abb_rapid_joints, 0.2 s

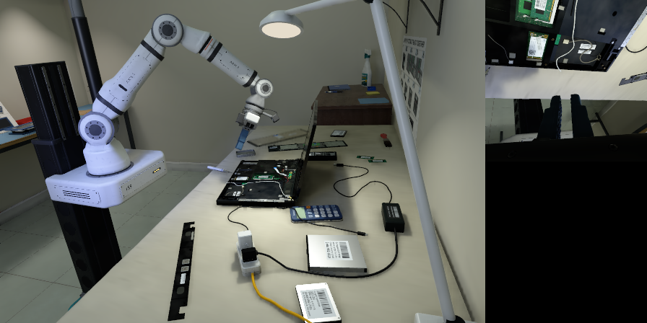R joints -33 40 93 -14 78 9, 487 211 149, -28 -47 -84, 54 -80 26, 11. Torso joints 454. Base. Camera 962 -798 505, -39 85 -35, 92 39 -9
MoveAbsJ [-32.7,39.6,93.0,-14.1,78.1,9.2], vmax, fine, tool0;
g_MoveTo 11.2;
Set_torso [454.2];
Set_base [0.0,0.0,0.0];

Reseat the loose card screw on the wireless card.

MoveAbsJ [-37.6,42.8,92.9,-26.1,81.8,7.3], vmax, fine, tool0;
Set_base [0.1,0.0,0.0];
